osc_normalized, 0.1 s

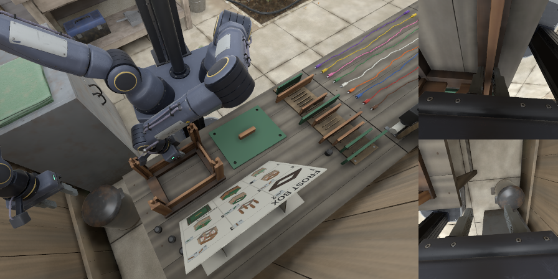R 340 -500 200, 0 0 -100, 17 -99 0, 56. L 274 -131 52, -5 34 -94, -99 -16 0, 15. Base. Camera 646 -93 777, -46 11 -88, 39 92 -9

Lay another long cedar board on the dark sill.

[0.000, 0.000, 0.000, 0.000, 0.000, 0.000, -0.02, 0.000, 0.000, 0.000, 0.000, 0.000, 0.000, 0.57, 0.000, 0.000, 0.000]
